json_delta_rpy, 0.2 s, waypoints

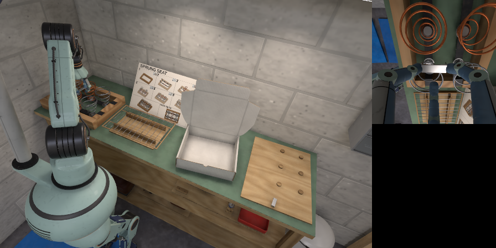R 407 390 953, 0 0 -100, 86 -51 0, 40, tips 0 -31 146, 27 16 146, -18 10 143. Base. Camera -355 -562 1715, 69 26 -67, 42 -91 7

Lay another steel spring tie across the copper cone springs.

{"arm": {"position": {"x": 12.3, "y": 17.7, "z": 0.0}, "grip": 0.17, "thumb": {"thumb_x": 0.0, "thumb_y": 8.4, "thumb_z": -2.5}, "index": {"index_x": -8.3, "index_y": -11.2, "index_z": -3.7}, "middle": {"middle_x": 0.4, "middle_y": 0.4, "middle_z": -0.1}}}
